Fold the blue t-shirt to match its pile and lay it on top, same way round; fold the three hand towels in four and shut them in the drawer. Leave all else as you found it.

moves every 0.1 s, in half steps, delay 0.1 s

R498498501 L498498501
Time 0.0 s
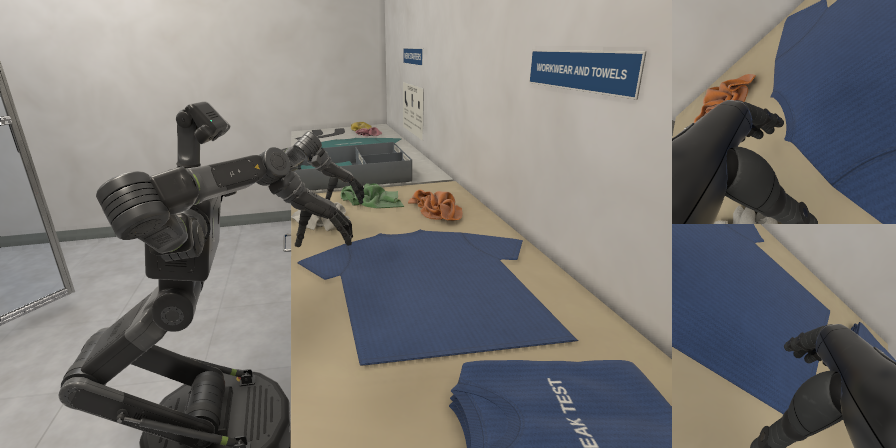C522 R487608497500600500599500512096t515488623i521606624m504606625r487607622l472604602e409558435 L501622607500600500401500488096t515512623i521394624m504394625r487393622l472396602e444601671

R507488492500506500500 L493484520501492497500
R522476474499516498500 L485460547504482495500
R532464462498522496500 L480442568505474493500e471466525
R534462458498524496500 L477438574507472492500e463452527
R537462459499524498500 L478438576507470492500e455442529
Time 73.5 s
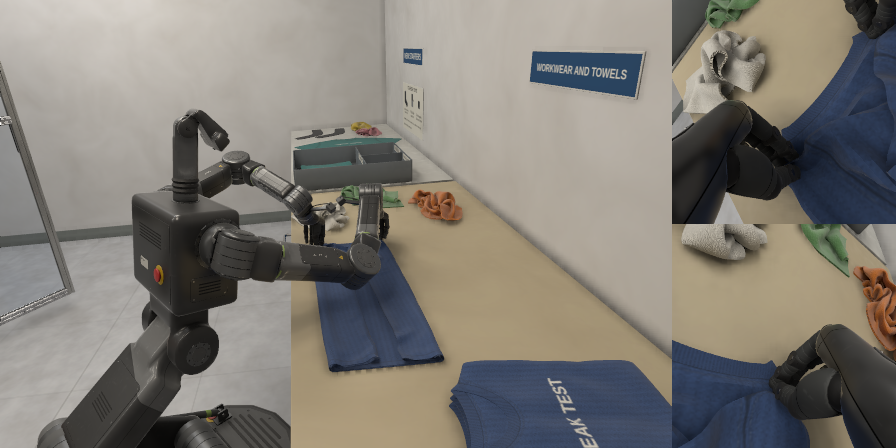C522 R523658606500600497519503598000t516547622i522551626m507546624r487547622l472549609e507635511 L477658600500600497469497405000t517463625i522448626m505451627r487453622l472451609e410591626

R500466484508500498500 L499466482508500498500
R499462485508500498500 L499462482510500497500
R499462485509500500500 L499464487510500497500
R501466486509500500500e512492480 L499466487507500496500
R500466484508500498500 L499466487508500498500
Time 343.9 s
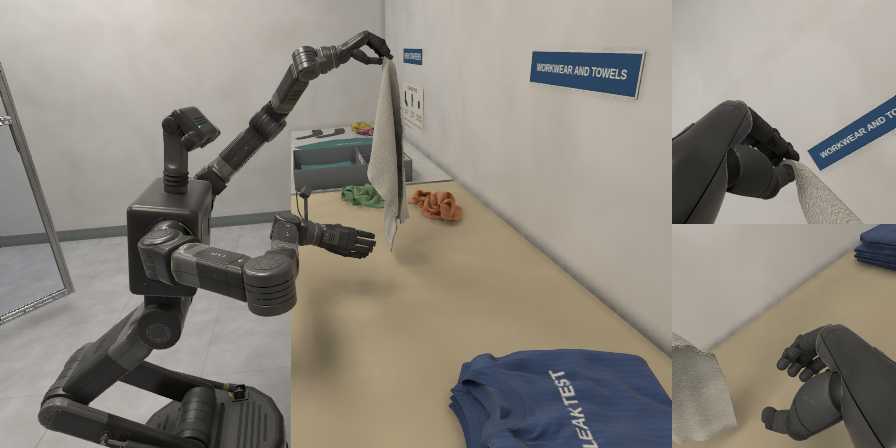C522 R512622532556542572579500439044t515518625i521576625m504577625r488577621l472579609e464602437 L536510579588547511453588495000t514462624i522448626m504452625r488453622l473451609e441556622

hold
hold
hold
hold
hold
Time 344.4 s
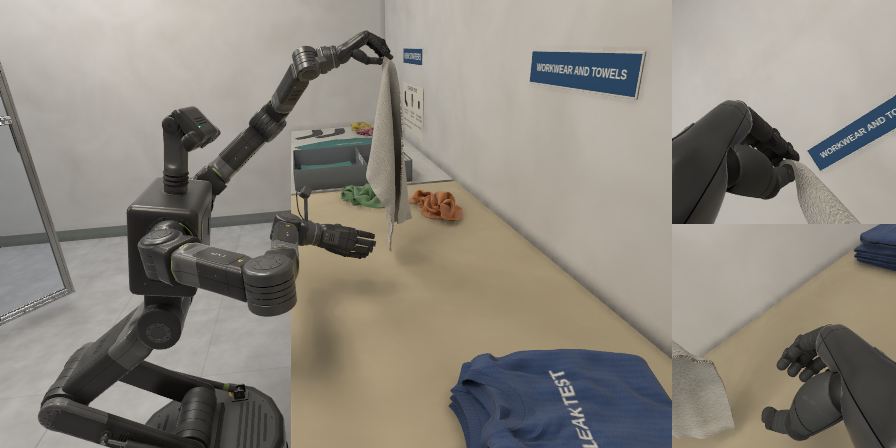C522 R512622532556542572579500439044t515518625i521576625m504577625r488577621l472579609e464602437 L536510579588547511453588495000t514462624i522448626m504452625r488453622l473451609e441556622

hold
hold
hold
hold
hold
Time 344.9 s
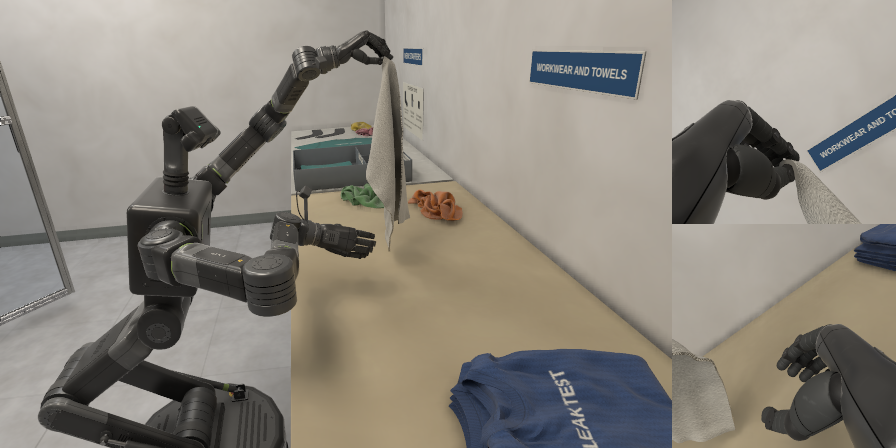C522 R512622532556542572579500439044t515518625i521576625m504577625r488577621l472579609e464602437 L536510579588547511453588495000t514462624i522448626m504452625r488453622l473451609e441556622

hold
hold
hold
hold
hold
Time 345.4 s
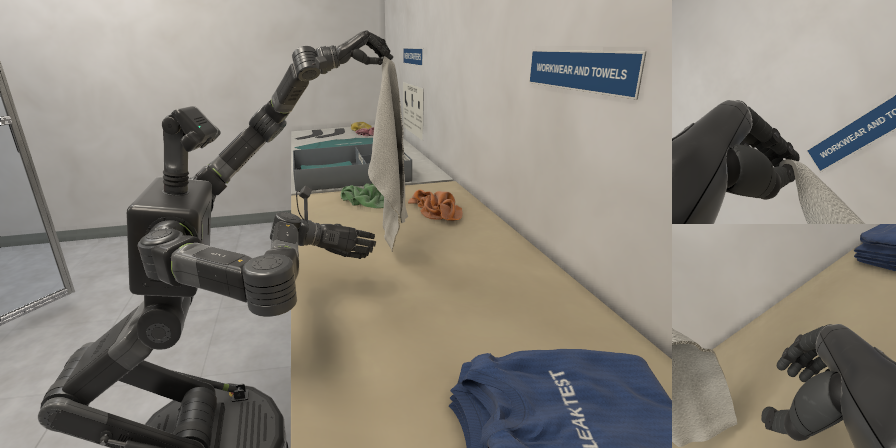C522 R512622532556542572579500439044t515518625i521576625m504577625r488577621l472579609e464602437 L536510579588547511453588495000t514462624i522448626m504452625r488453622l473451609e441556622

hold
hold
hold
hold
hold
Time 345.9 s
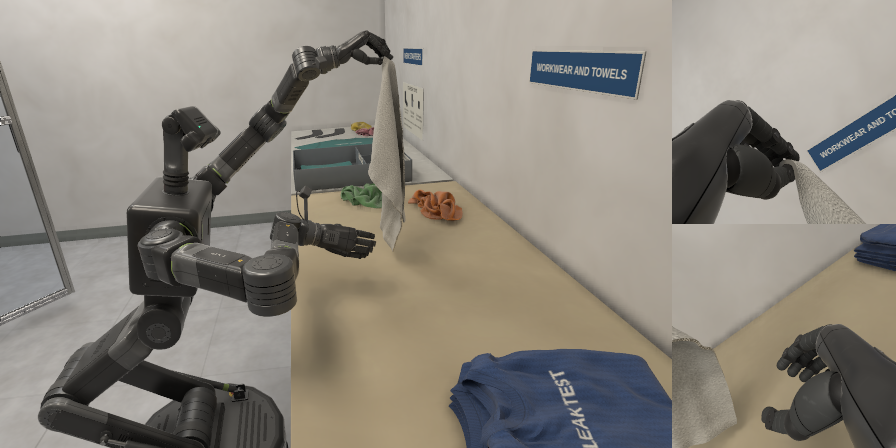C522 R512622532556542572579500439044t515518625i521576625m504577625r488577621l472579609e464602437 L536510579588547511453588495000t514462624i522448626m504452625r488453622l473451609e441556622

R498494483490490499500e480504472 L490498490
R495492466480480497500e459508445 L483500477
R492490452477476496500 L477500467500500500500
R490490453477474496500 L476500468
R491490455476474497500 L478502473499500503500
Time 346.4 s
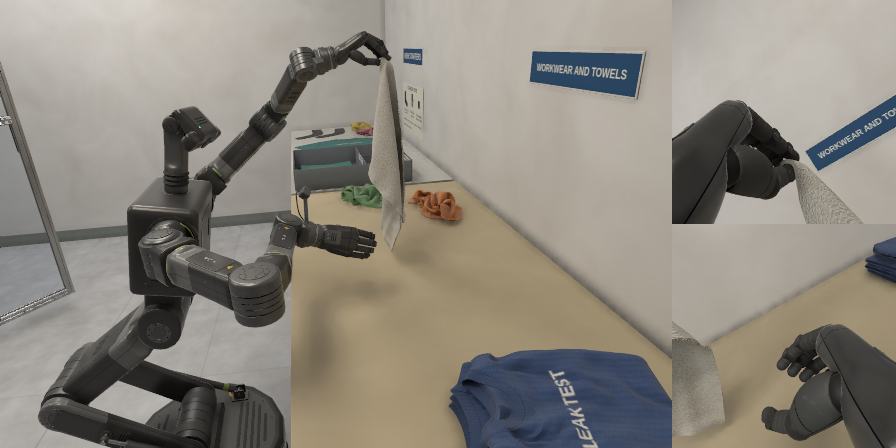C522 R511621526547550573586491450044t515518625i521576625m504577625r488577621l472579609e454602425 L533510574588547511453588495000t514462624i522448626m504452625r488453622l473451609e441555621

R493490458476474497500 L479502475
R493488458477474496500 L481502474
R492488456477474495500 L480502472e496490489
R492488456477474495500 L478502473
R490490457475474496500 L476500472501500502500
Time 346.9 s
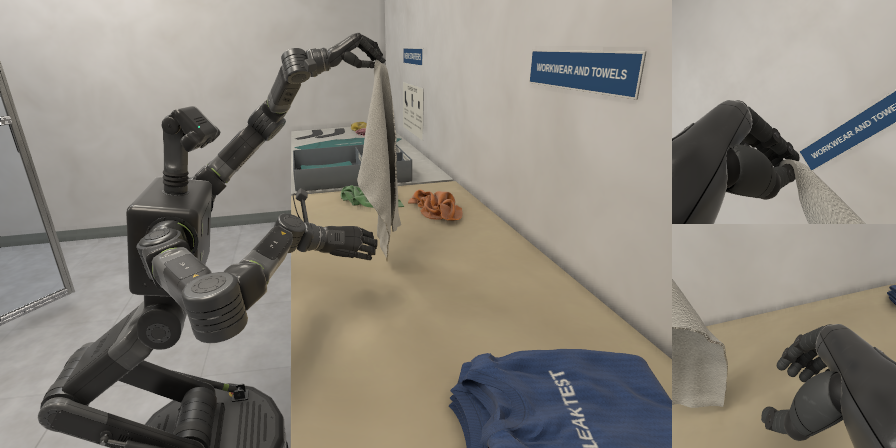C522 R509620514533564570594480474044t515518625i521576625m504577625r488577621l472579609e439599413 L529512566587548511452588494000t514462624i522448626m504452625r488453622l473451609e441552618

R493490458476474497500 L478502473499500503500
R493490458476474497500 L478502473
R493490458477474496500 L479502475
R491488459477474495500 L478500473
R491490459475474496500 L478502473
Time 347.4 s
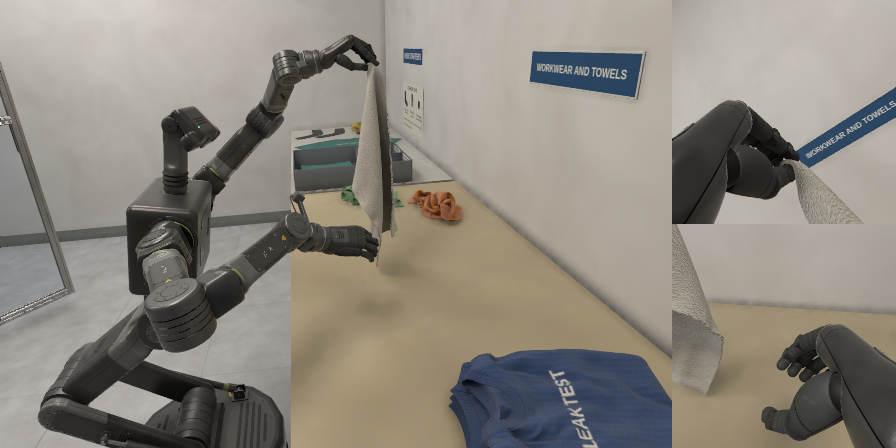C522 R507619503520576562597475500044t515518625i521576625m504577625r488577621l472579609e428598408 L524512559587549510451587494000t514462624i522448626m504452625r488453622l473451609e441551614

R491490459475474496500 L477502471501500502500
R490490460475472496500 L478502473
R491490464477474496500 L480502477
R499492478480484497500 L492508498498500501500
R509494491484496500500 L506514519
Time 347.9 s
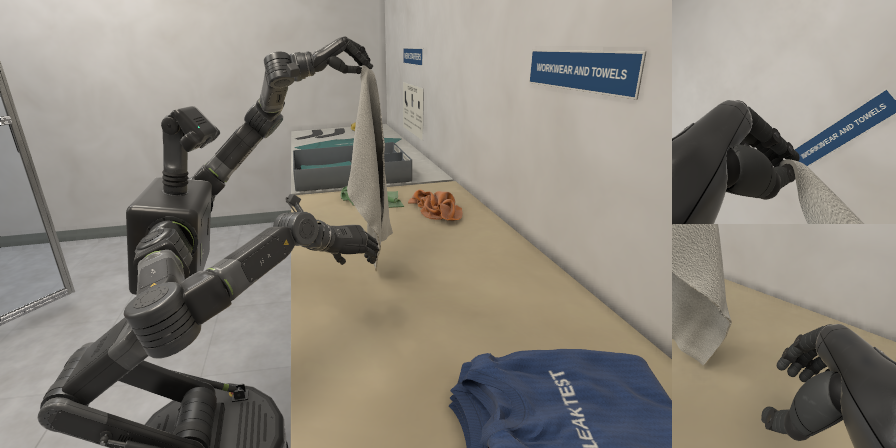C522 R505617492510587548593474526044t515518625i521576625m504577625r488577621l472579609e425598406 L520514551586550511451587495000t514462624i522448626m504452625r488453622l473451609e441550611

R514496501486502499500e519482510 L516520537499500503500e503512526
R516496505487502501500 L516522537e501512527
R514496501487502501500 L514520533e502512524
R513498499487504501500 L513520532498500501500
R513496499487504501500 L513518532499500503500
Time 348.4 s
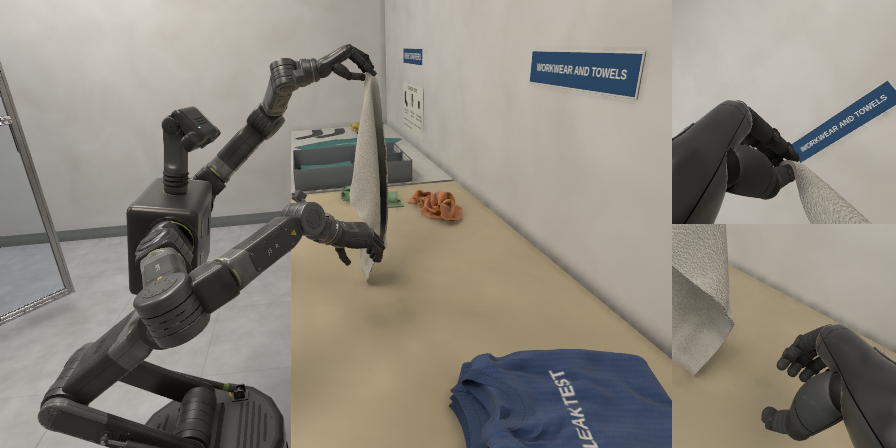C522 R509617491510592537593478529044t515518625i521576625m504577625r488577621l472579609e430594409 L524519559585551510449586494000t514462624i522448626m504452625r488453622l473451609e442554618

R513496502487502501500 L514520533
R515496503487502501500 L514520533
R515498503487502498500 L514520533
R514498501487502498500 L514518533498500501500
R513498502487504501500 L514520533499500503500
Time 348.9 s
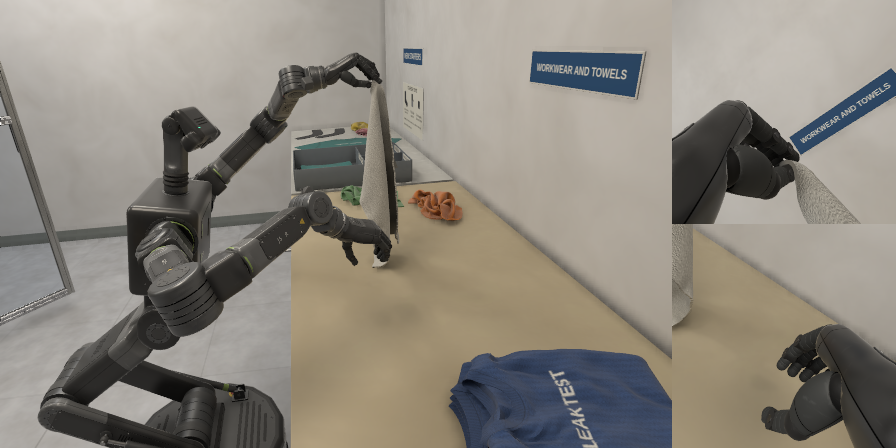C522 R513617490511596526594481529044t515518625i521576625m504577625r488577621l472579609e435591412 L528525567585552510448585494000t514462624i522448626m504452625r488453622l473451609e442558624

R509498509489502501500 L514524533499500503500
R503498514 L514532533500500504500
R501498515496500500500 L515536535e498520529
R500498516 L514536533500500504500
R501498518496502500500 L514534533498500505500
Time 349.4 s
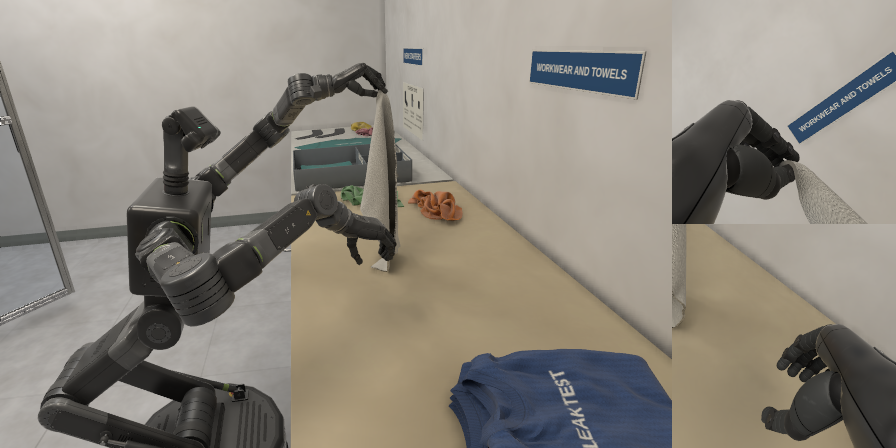C522 R516617492511597520594484529044t515518625i521576625m504577625r488577621l472579609e439589415 L532533575583555510446584494000t514462624i522448626m504452625r488453622l473451609e442563631

R501500518 L516536533498500505500
R502500517496500500500 L516534533
R502500517496500500500 L515536535500500504500
R502498517496500500500 L515536535498500505500
R500498516496500500500 L515536535498500505500
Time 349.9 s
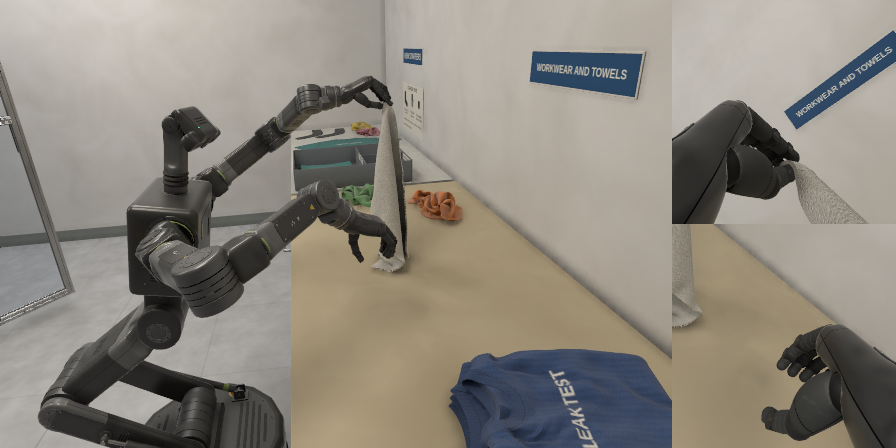C522 R517618496511598516595485529044t515518625i521576625m504577625r488577621l472579609e443587418 L537543583581558510442581493000t514462624i522448626m504452625r488453622l473451609e442569637

R500498516 L514534533e494518522
R501500515496500500500 L514534533500500504500
R502498517 L514534533
R501498518496502502500 L516536533498500505500
R501498518496502502500 L517538534498500505500
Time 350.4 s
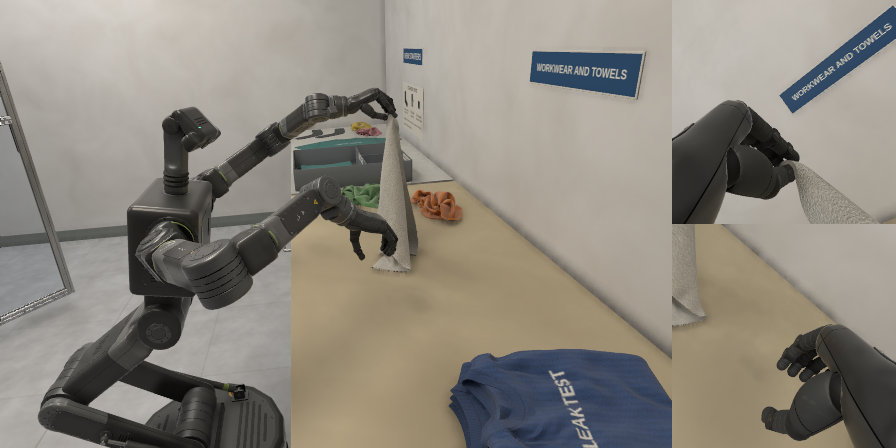C522 R517618500510599513595486529044t515518625i521576625m504577625r488577621l472579609e446585421 L541553591578561510439579493000t514462624i522448626m504452625r488453622l473451609e441575642

R502500517496500500500e513486516 L515534535498500505500
R501500515496500500500 L515534535
R501498515496500500500 L513534532499500503500
R501498515 L516536533500500504500
R501500515497500499500 L516536533500500504500
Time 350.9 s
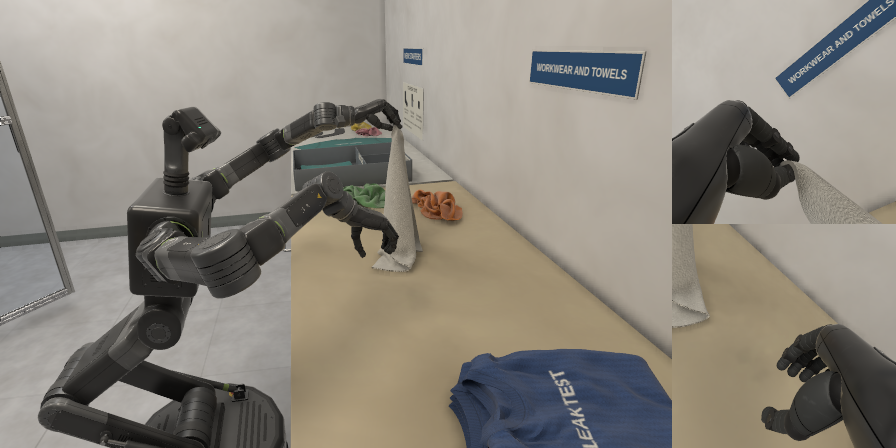C522 R518618504509599509595489529044t515518625i521576625m504577625r488577621l472579609e450583425 L546563600576564509436576492000t514462624i522448626m504452625r488453622l473451609e440580646

R501500515496500500500 L516536533498500505500e495516512
R501500515 L516536533e495516512
R501498518496500500500 L514534533500500504500e498512508
R501500515496502500500 L516538533500500504500
R501496515496502500500 L516532533500500504500
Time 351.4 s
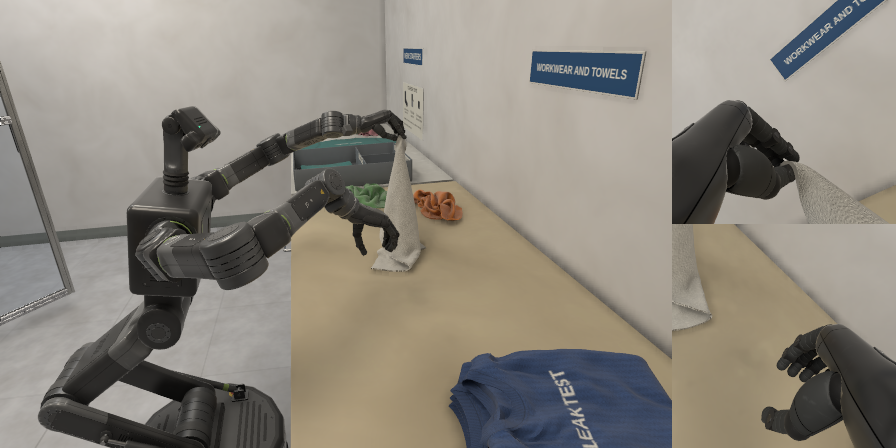C522 R519619508509599506595490529044t515518625i521576625m504577625r488577621l472579609e453581429 L550573608573568509433573492000t514462624i522448626m504452625r488453622l473451609e439584649

R501500515 L514536533498498505500
R501500515496500500500 L515536531
R501500513 L514532529499500503500
R500498509 L509520520
hold
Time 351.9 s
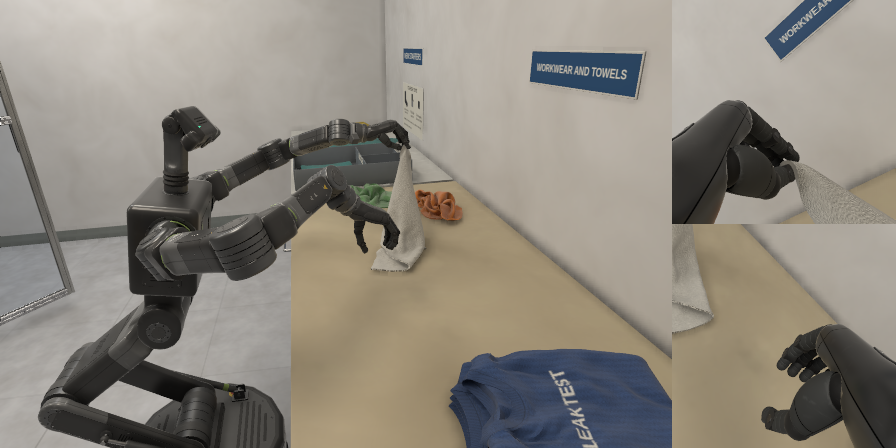C522 R520619511508600503595491529044t515518625i521576625m504577625r488577621l472579609e455579432 L554582616570570509430571491000t514462624i522448626m504452625r488453622l473451609e439589651

hold
hold
hold
hold
hold
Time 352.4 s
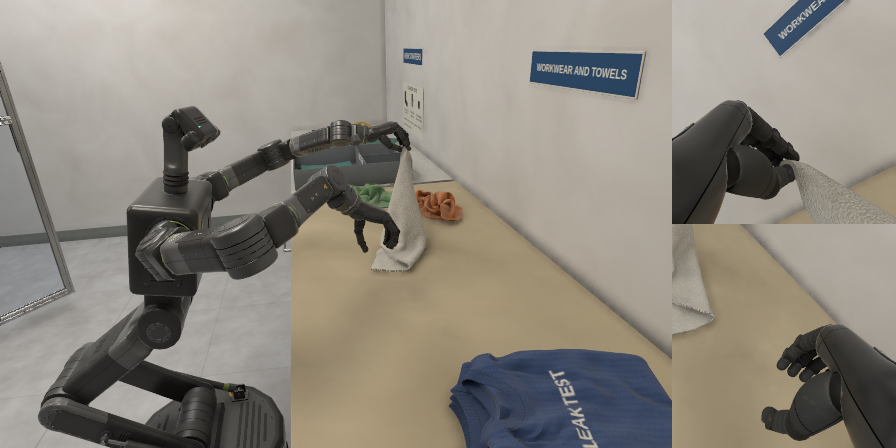C522 R520619511508600503595491529044t515518625i521576625m504577625r488577621l472579609e456579432 L554582616571570509430571491000t514462624i522448626m504452625r488453622l473451609e439589651

L499498498
L498496496
hold
hold
hold
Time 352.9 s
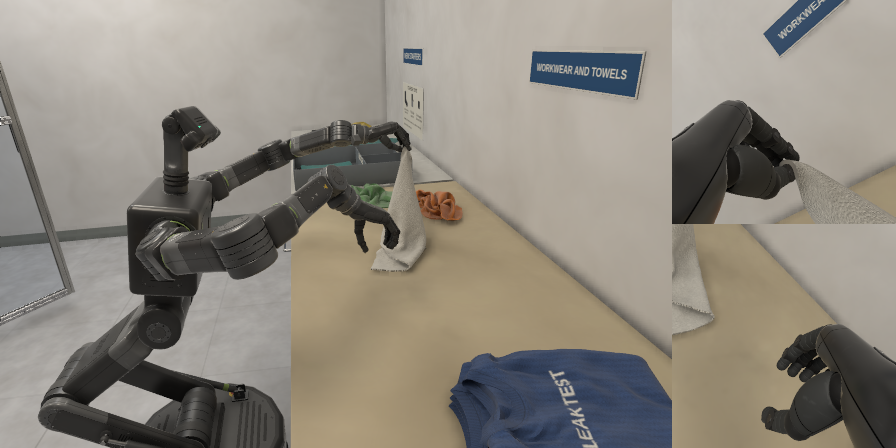C522 R520619511508600503595491529044t515518625i521576625m504577625r488577621l472579609e456579432 L555582616571570509430571491000t514462624i522448626m504452625r488453622l473451609e439589650

hold
hold
hold
hold
hold
hold
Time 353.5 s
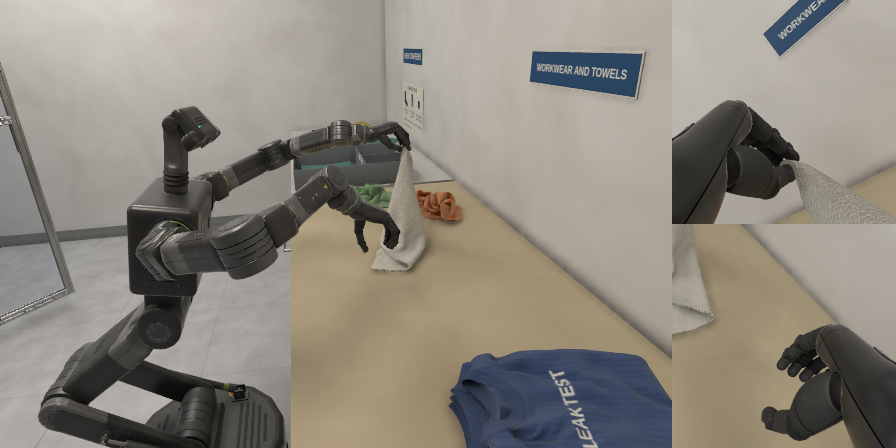C522 R520619511508600503595491529044t515518625i521576625m504577625r488577621l472579609e455579432 L555582616571570509430571491000t514462624i522448626m504452625r488453622l473451609e439589650

hold
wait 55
L496514502500502504500
L493528504499504507500
L492538507499506507500
L492536507499506507500e492510511
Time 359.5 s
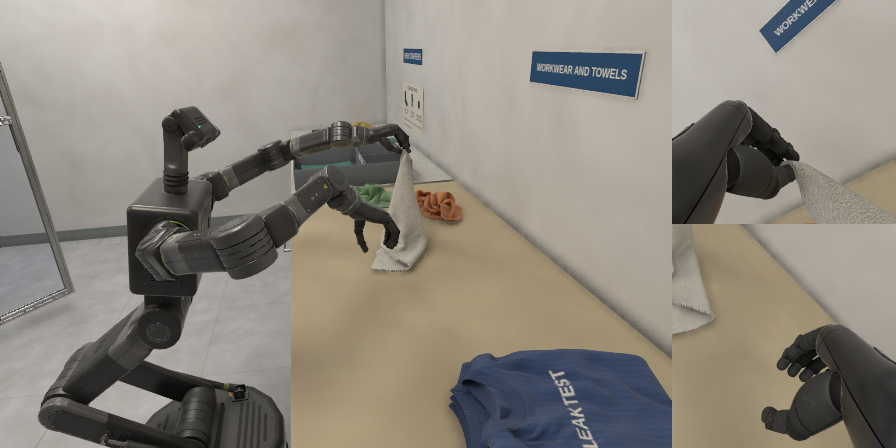C522 R520619511508600503595491529044t515518625i521576625m504577625r488577621l472579609e456579432 L554586616568573507428569492000t514462624i522448626m504452625r488453622l473451609e438590652

L493536504499504507500e491508509
L493534504499504507500e495510507
L493534504499504507500e494508506
L493538504499506507500
L493534504498506505500
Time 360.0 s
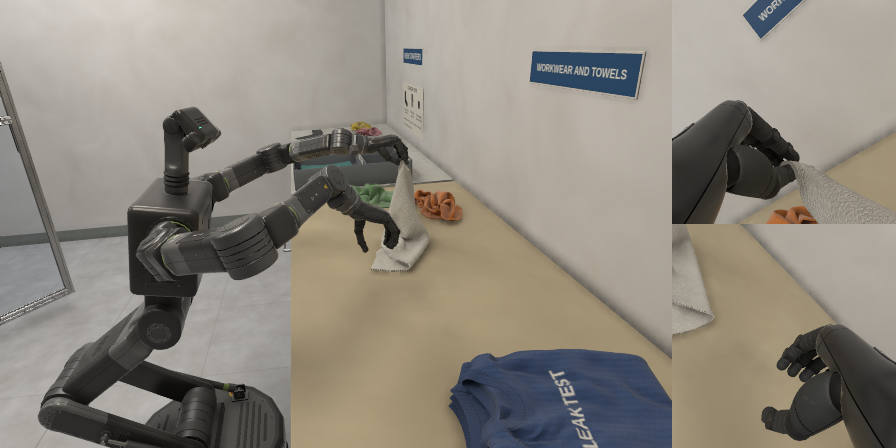C522 R520619511508600503595491529044t515518625i521576625m504577625r488577621l472579609e455579432 L553596618564577504423564495000t514462624i522448626m504452625r488453622l473451609e436592654

L491538505499506507500
L483530502500504509500
L472524499501504511500
L463518500501504511500
L462518501500504512500
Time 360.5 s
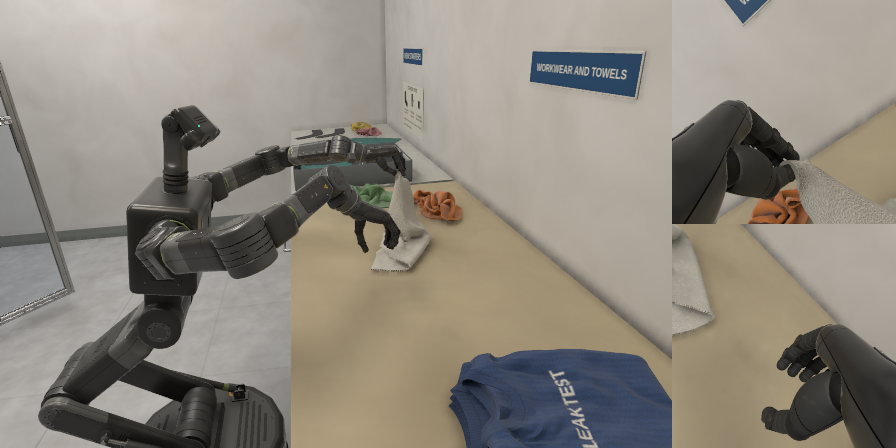C522 R520619511508600503595491529044t515518625i521576625m504577625r488577621l472579609e455579432 L548605618558581502419558499000t514462624i522448626m504452625r488453622l473451609e432594657

L463520500500504512500
L466522500501504511500
L466522500502504512500
L466522500501504513500
L465520499500504512500e483494511
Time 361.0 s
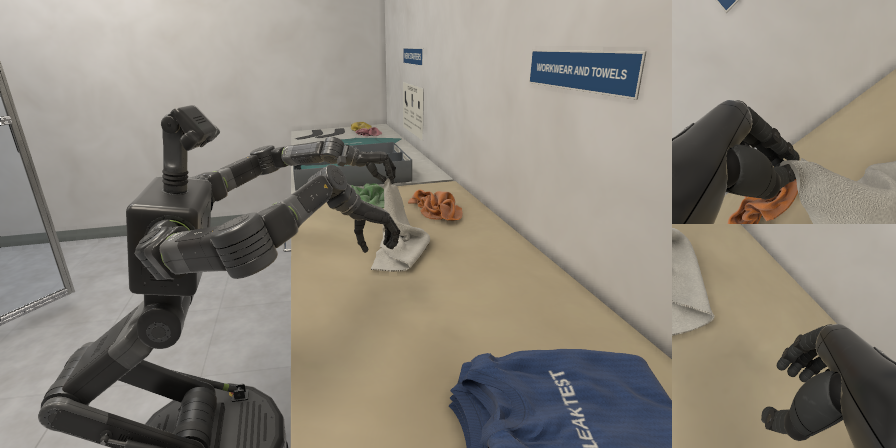C522 R520619511508600503595491529044t515518625i521576625m504577625r488577621l472579609e455579432 L540610618551586501414551501000t514461624i522448626m504452625r488453622l473451609e429595660

L465520499500504512500
L465520499501504511500
L465518499502504512500
L463522500501506513500
L463522500500506512500
